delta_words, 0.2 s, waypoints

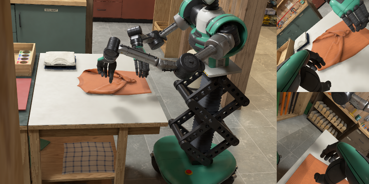R 89 767 1716, 5 100 -8, 32 -10 -94, 45, tips 15 17 124, 21 76 125, 4 76 126, -13 77 122, -28 78 109. L -73 724 1542, 0 100 1, 26 1 -97, 44, tips 15 -17 124, 21 -76 125, 4 -76 125, -13 -76 122, -28 -78 109. Base. Camera 855, 4 46 89, 100 -9 0

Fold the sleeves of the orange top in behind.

R right 8 up 2 near 16 tipaway 4 cw 6 tipleft 2 close 1t500500500i500500500m500500500r500500500l500500500 L open 1t500500500m500500500r500500500l500500500
